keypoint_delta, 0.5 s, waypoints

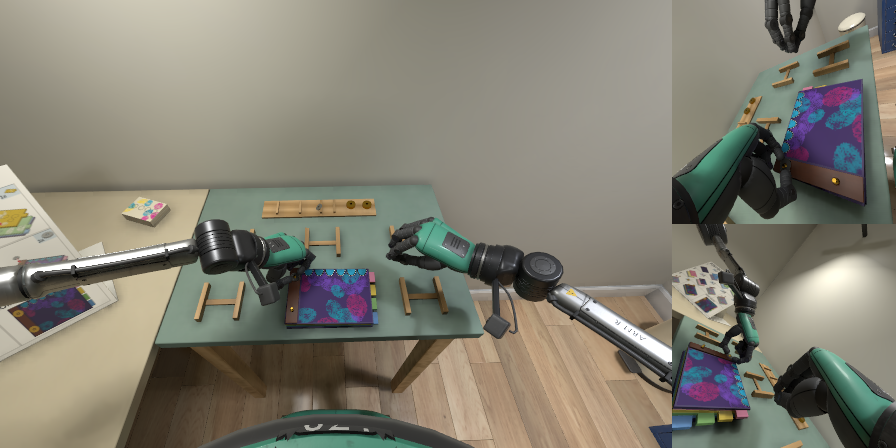R 112 456 303, -54 77 34, -66 -64 39, 0, tips 15 41 124, 22 51 125, 4 50 125, -13 51 122, -27 53 109. L -88 537 299, 0 100 0, -74 0 -67, 7, tips 18 -31 106, 18 -62 108, 7 -45 64, -10 -42 57, -22 -41 52. Base. Head 0 48. Camera 566, 0 77 64, 100 0 0

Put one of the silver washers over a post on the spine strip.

R500500500t501504499i499496498m500499500r500500500l500500500 L500501500490500492509500508t499508501i499491500m500501507r500502504l500501504 B500500500 E499500
